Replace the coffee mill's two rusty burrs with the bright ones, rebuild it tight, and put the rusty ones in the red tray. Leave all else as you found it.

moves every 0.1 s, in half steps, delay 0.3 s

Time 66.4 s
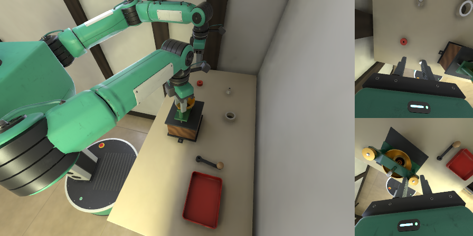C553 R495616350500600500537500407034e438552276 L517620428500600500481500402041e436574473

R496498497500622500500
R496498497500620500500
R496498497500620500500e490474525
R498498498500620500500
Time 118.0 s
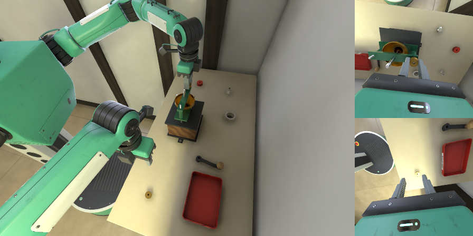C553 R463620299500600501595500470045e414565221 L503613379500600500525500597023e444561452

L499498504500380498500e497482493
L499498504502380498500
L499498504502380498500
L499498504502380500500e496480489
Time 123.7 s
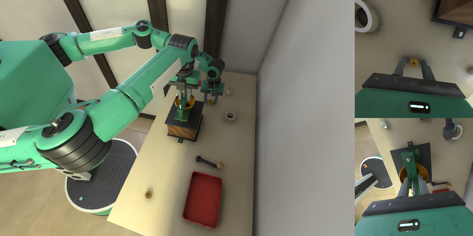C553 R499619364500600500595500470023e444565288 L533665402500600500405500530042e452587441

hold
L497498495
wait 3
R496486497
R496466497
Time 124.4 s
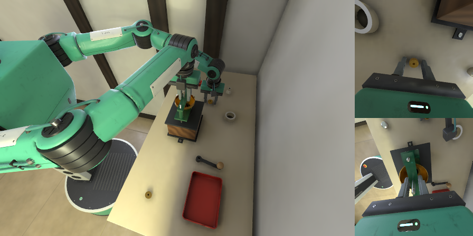C553 R499619364500600500595500470023e444565288 L533666402500600500405500530042e452587441

R498438500
R496418499
R496410497
R497410495
R497410495
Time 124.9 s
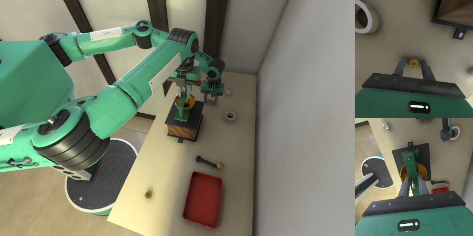C553 R499611364500600500595500470023e443560289 L533666402500600500405500530042e452587441

R495414493
R492428478
R489446458e488472476 L496494499
R485468424 L498480498
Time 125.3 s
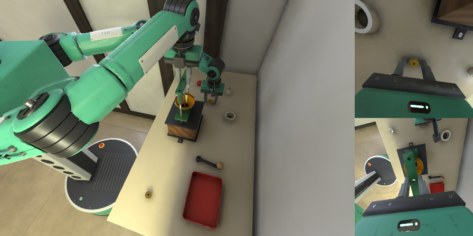C553 R499592364500600500595500470023e440551292 L533666402500600500405500530042e452587441

R478492401 L498458498
R475520388 L497424495e498462498
R475546394 L495394495e496446499
R477570407 L488376490e494440501
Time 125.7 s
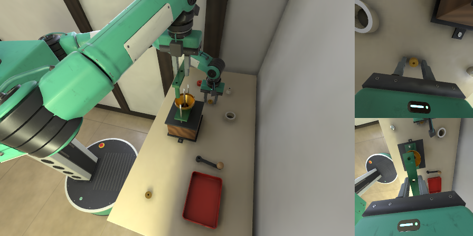C553 R497583355500600500595500470023e438547285 L533664402500600500405500530042e452587441

R481586420 L479374482500500500540e492440501
R482594426 L469378468500500500540e490438496
R484596428 L458386458502500500540
R484596428 L446394446502500500530
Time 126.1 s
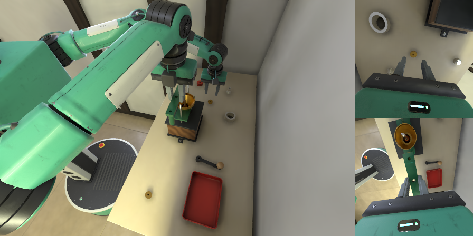C553 R492594331500600500595500470023e434554256 L532641400500600500405500530042e449571444

R484596428 L436404436
R484596430 L429416429e488450486
R484596430e477544445 L426424424e489452480
R484594430 L426430422e490456476
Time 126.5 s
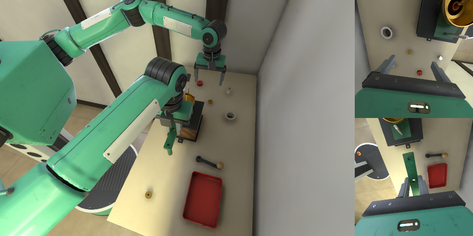C553 R489616316500600500595500470023e430565241 L522617390501600500405500530102e446559445

R485590434 L431438429e492464474
R488586451 L441456443e494474477
R493574472 L454478458e499486482
R496556489 L472516473e506506489
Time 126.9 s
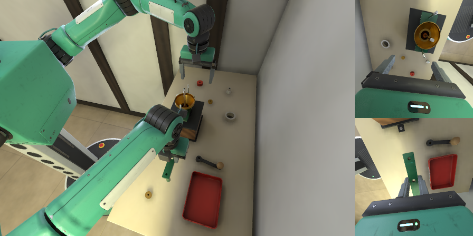C553 R485637301500600500595500470023e424574229 L507602374501600501405501530102e443548441

R498542500 L484548487e511522496
R500528502 L492568497e514532502
R500518502 L496568501e513532504
R498506502 L495554503e512528502
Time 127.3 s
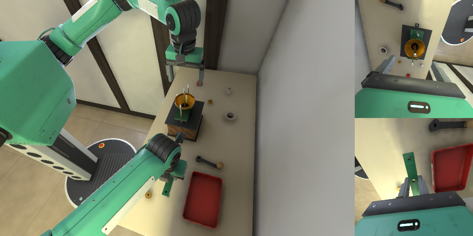C553 R484651295500600500595500470023e423579227 L499599366501600501405500530102e442546440

L496534501e508520499
L498516502e505510497
hold
hold
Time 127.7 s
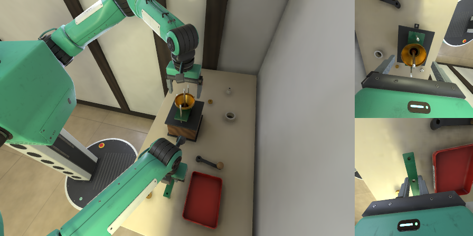C553 R484655295500600500595500470023e423581227 L499614365500600500405500530102e445552441

hold
hold
hold
hold
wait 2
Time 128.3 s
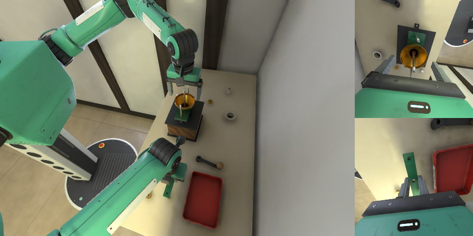C553 R484655295500600500595500470023e423581227 L499615365500600500405500530102e445552441

R497500504 L497498504
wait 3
R500500502500500500522 L500508500
R500498502 L500518500500498500500
L498528502
L498530502
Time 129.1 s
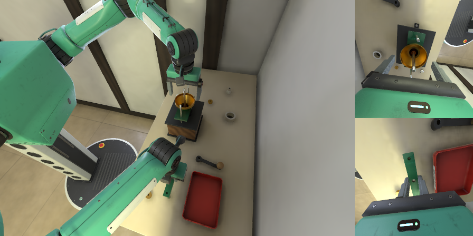C553 R484655295500600500595500470025e423581227 L499616365500600500405500530102e445553441

L498522502
L498512502
L498506502
L498502502500500500460
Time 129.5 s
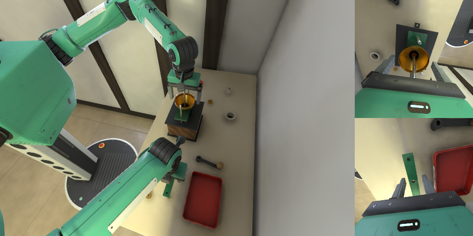C553 R484656296500600500595500470045e423581227 L499622365500600500404500529102e446556441

L498500502500500500460
L498500502500500500460
L498500502498500500460
L498500502500500500490
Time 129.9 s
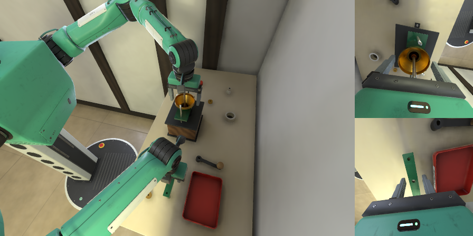C553 R484655296500600500595500470045e423581227 L499623365500600500404500529089e446556441

R498498502 L498500502500500500490
L498500500500500500490
hold
hold
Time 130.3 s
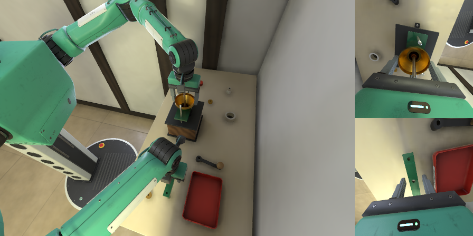C553 R484655296500600500595500470045e423581227 L499623365500600500404500529083e446556441

L498500502
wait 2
L498484502
R498496502 L498464502
R498482502 L498436502e493474493
R498464502 L498416500e490464488
R498436510504500499500 L498406500e488464486
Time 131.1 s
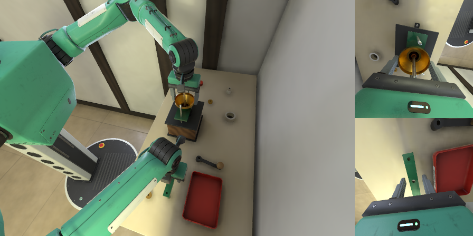C553 R484655296500600500595500470045e423581227 L499620365500600500404500529083e446555441

R502416527509500497529 L498408500e489468484
R509410554515500494500 L498408502e489468484
R515416580524500492500 L499410506500504500500e491470484
R516420594530500491500 L503424519500516500500e491480494
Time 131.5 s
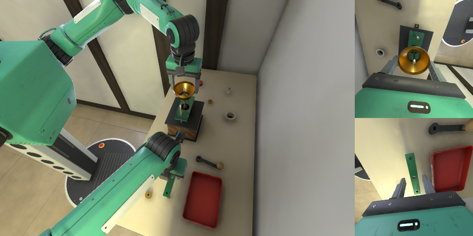C553 R484646297501600502595500470047e423578227 L499604365500600500404500529083e443549440

R517420602532500491500 L508442534500532500500e495494505
R517420604532500491500 L516470560500554500500e498510526
R517418604532500489500 L523496579498576500500e498524544
R517418602532500489500 L522526585498594502500e503540551
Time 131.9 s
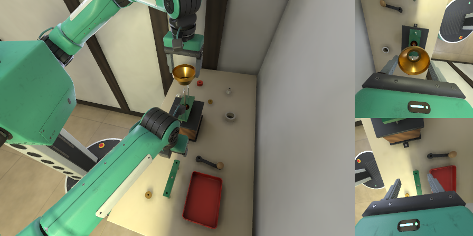C553 R488626317507597523595500470074e426573232 L500585369500600500409500541083e440542439

R517420602532500489500 L520550583500606500500e505550552
R514424594530500491500 L520572572500608500500e506558550
R512432583528500491500 L517588564500610500500e506564546
R511448567524500492500 L516594560500610500500e503564543
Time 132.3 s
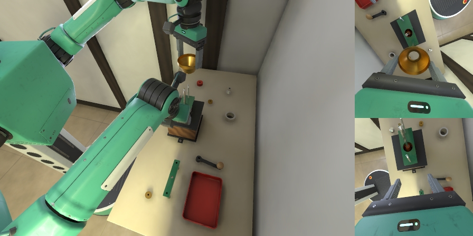C553 R492611336513590542595500470074e429571237 L504588384500600499444500583083e440546448

R507472552517500495500 L514594561500610500500e501562539
R504506533511500496500 L514594559498608500500e500560535
R501540520509500497500 L516594560498610498500e499560532
R501576508 L515592557500606498500e497556528
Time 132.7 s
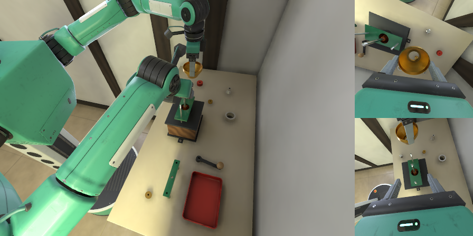C553 R496598353518579558595500470074e433571244 L509607398500600500522500598083e440559459

R500596500 L513588553500600500500e499550520
R496588497 L509586540500578500500
R496570497 L505586529500552498500
R496548497 L502584513500528498500
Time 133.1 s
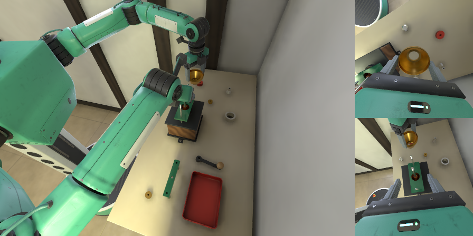C553 R497612357519577561595500470074e435579245 L513630412500600500589501546083e439573468

R496530497 L499578504
R498514498 L498564500500502500500e505528493
L496546499
L496528497
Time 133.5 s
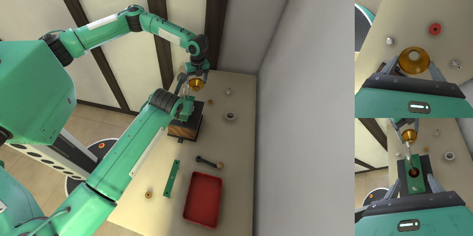C553 R496623357519576561595500470074e435584245 L514647416500600500598500522083e439581470

R496496499 L498518498
L498508500
hold
hold
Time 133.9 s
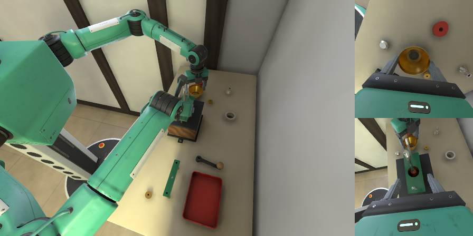C553 R496625357519577561595500470074e435585244 L514657416500600500598500522083e439586470

hold
hold
R498498498
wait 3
R498508500 L498500500500500500519
R498516500500498500500 L498498500
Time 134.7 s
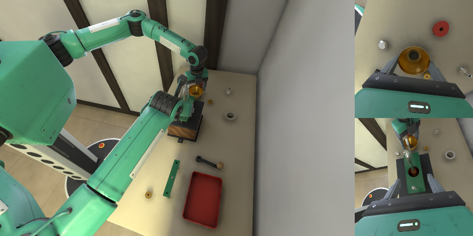C553 R496625356519576561595500470074e435585244 L514657416500600500598500522083e439586470

R498526500
R498528500 L498494500
R498522500 L496482499
R498512498 L498466500500502500500
R498504498 L504444499502508500500
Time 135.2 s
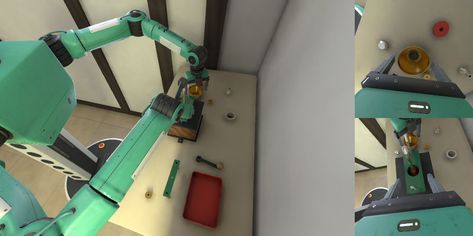C553 R496629356519577562596500471074e435588244 L514657416500600500598500522102e439586470

R498500498500500500460 L514432500506518501460e512466476
R498500500500500500460 L532446503514538502460
R498500500500500498460 L550468506520558499460
R498500498500500498460 L568482508525578496470
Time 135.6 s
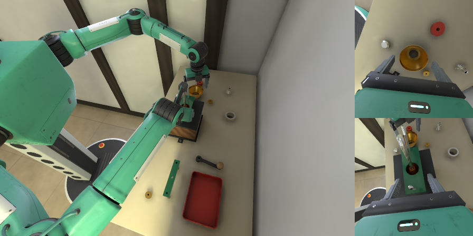C553 R496632356519577562596500471074e435589244 L515651416500600500598500519102e439584470

R498500498500500500490 L581486510530592491500e534494431
R498500500500500500490 L588490509531598485500e524494445
R498500500500500500490 L592488506528598478500e514500466
L593488504523598473500e509506485
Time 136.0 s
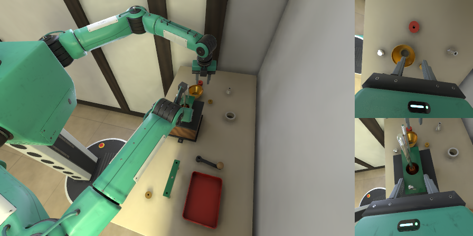C553 R496632356519576562596500471055e435590244 L527642418505599515596500471036e446579456

L593488502517598472500e502514500
L583490500513590472500e498518510
L572492496507578473500
L554496495502560476500
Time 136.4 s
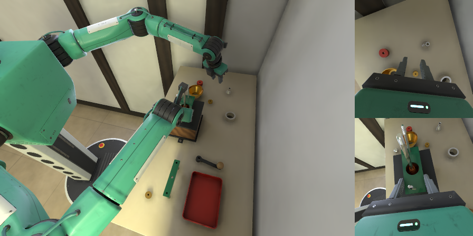C553 R497632356519576562596500471055e435590244 L545640419530593522560500420036e447578453

L537508496501542482500
L519528497500524490500
L506544499499510496500
L500542498
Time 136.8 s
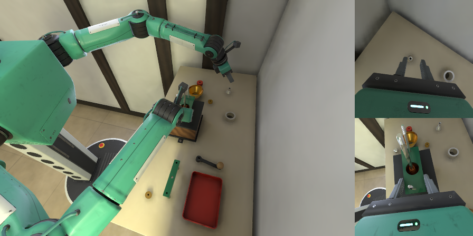C553 R496632356519576562596500471055e435589244 L560639418553585504507500400036e447582455

L498528500
L496510499
L496502499
hold
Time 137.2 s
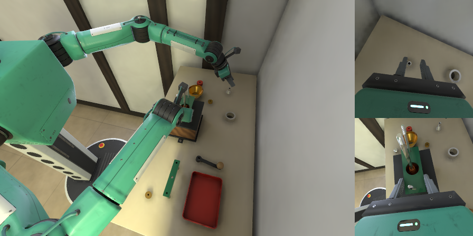C553 R496632356519576562596500471055e435589244 L563648418557582497496500400036e447589456

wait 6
L496496497
hold
hold
hold
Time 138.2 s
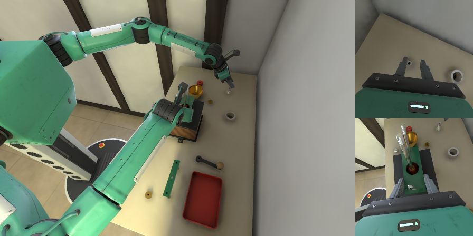C553 R496632356519576562596500471055e435589244 L563649418557582497496500400036e447589456

R498484500 L497506506
R498466500 L498516510
R498438500 L498526514
R496418499 L496528511
R496408499 L495530505e504516490
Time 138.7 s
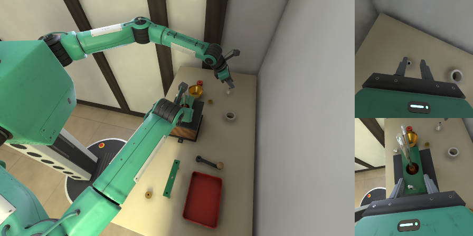C553 R496631356519576562596500471055e435589244 L563649418557582497496500400036e447589456

R498408500e500454510 L496528501e505514485
R498408500500500500500 L498520500
R494412497 L498512500
R486422487 L496506499
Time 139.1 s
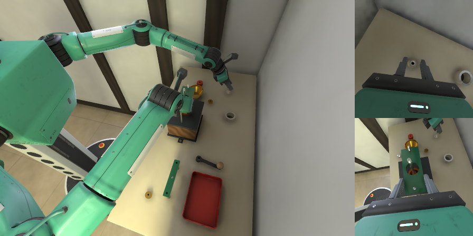C553 R496614356519577562596500471055e435579245 L563657421557582497496500400036e447593456

R478436472 L496500497500500500464
R460460449 L496498497
R445488428 L498500498
R439520419
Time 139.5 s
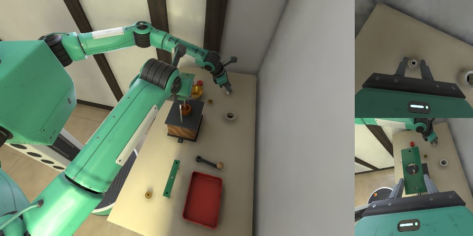C553 R495597355519577561596500471055e433571244 L563660421557582497496500400036e447594455

R442546421
R447574430e445538428
R452590439
R455598442
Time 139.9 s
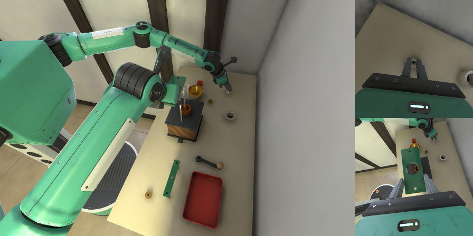C553 R485595342519577561596500471055e426573232 L563660421557582498496500400015e447594455

R457598442
R455598444
R457598444500502500500
R457598444e440538459
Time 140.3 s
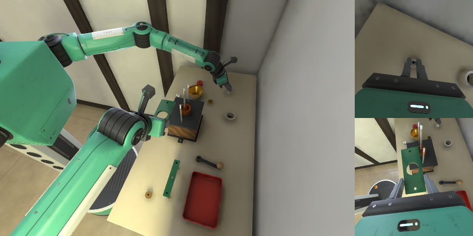C553 R475613328519577561596500471055e414582217 L563660421557582498496500400015e447594455

R460598449e443530464
R470592460
R480588476 L496500499
R490582488
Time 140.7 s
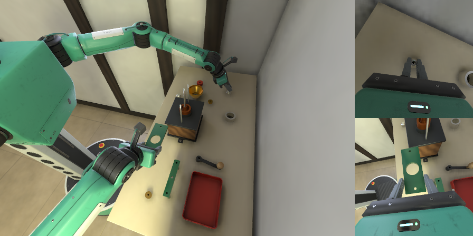C553 R466635316520577561595500470055e401591207 L563660421557582498496500400015e447594455

R494576497
R498560502
R500542502
R500528500
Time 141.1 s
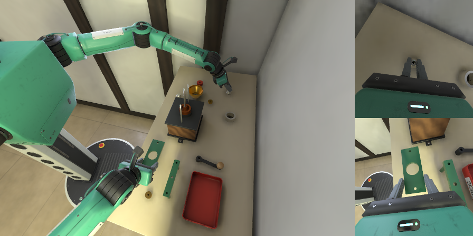C553 R461656310519577561595500470055e394600204 L563660421557582498496500400015e447594455

R498518500
R496510501
R498502502
hold
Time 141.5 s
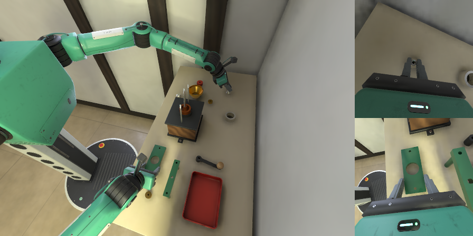C553 R461666310519577561595500470055e395603205 L563660421557582498496500400015e447594455

hold
R498500502500500500519 L498488500
L498472500
L494440499500502500500
R498494502 L486414500500504498500
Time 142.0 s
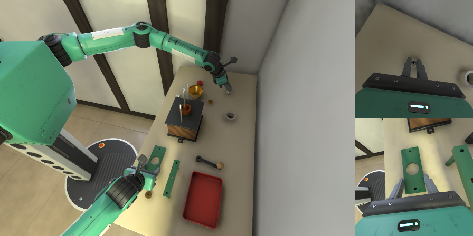C553 R461666310519577561595500470055e395603205 L563660420557582498496500400015e447594455

R498480502 L476400498500508498500e487452528
R498460502 L466396494500514500500e482446531
R501428506500504500500e504474499 L461398493500516500500
R508400514500512500492e512460502 L459404493500516502500
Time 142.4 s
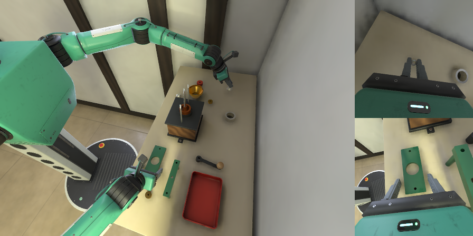C553 R461666310519577561595500470074e395602205 L562647420558582497494500400015e445586460

R521384530498524500500 L467418492500514502500
R533390546498536502500 L474438496500512500500
R546402565498550502500 L482458497
R554414576496560501500 L488474500498504500500
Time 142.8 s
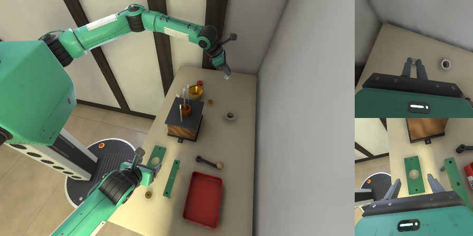C553 R462652311522576561594500466068e395597204 L555628419557582491484500401015e441578467

R557420583498568502500
R559424583498570502500 L496494501
R557426581500570502500e602442627
R555426580500570502500e590434637 L498496500
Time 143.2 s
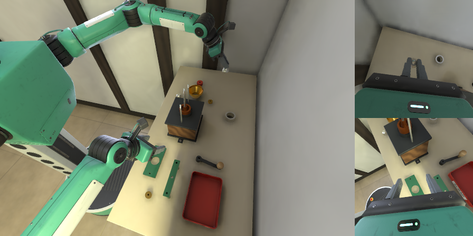C553 R473629326542579545573500432066e416585219 L551618418556582487478500403015e438574470

R553424580500570502500e576430649
R552426578499568504500
R546432573499564504500
R541440566500558502500
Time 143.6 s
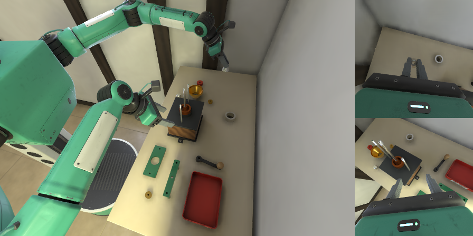C553 R486613343557580518530500405066e435571248 L551618418556582487478500403015e438574470

R532456552500548500500
R524478539502536500500
R515516521502522500500
R507554509500512500500
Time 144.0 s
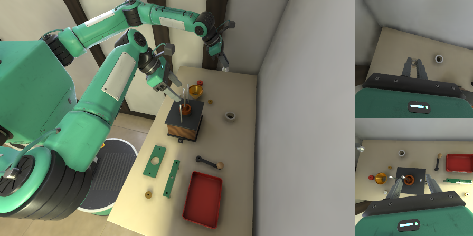C553 R497599359557582491485500401066e442561277 L551618418556582487478499403015e438574470

R502590502
R500606500
R498600498
R496578497
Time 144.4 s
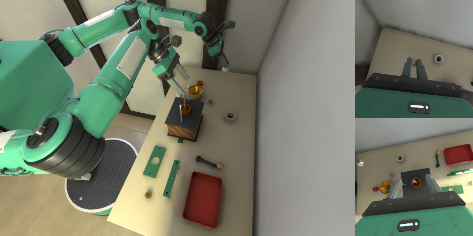C553 R500606364555582482470500405066e444566284 L551618418556582487478500403015e438574470

R496552499
R496534499
R498514500502500500500
hold
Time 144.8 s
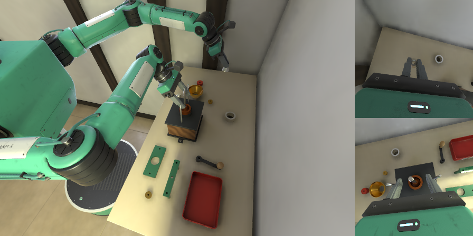C553 R500624364555582482470500405066e446574284 L551618418556582487478499403015e438574470

hold
R496498497
hold
hold
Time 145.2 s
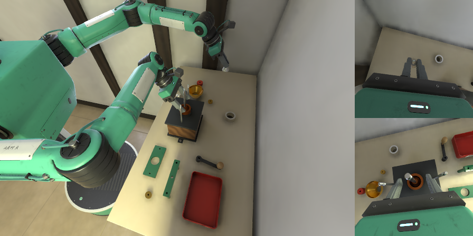C553 R500629364555582483470500405066e446576284 L551618418556582487478499403015e438574470

hold
hold
hold
R499496496
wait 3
R498508500
R498516498
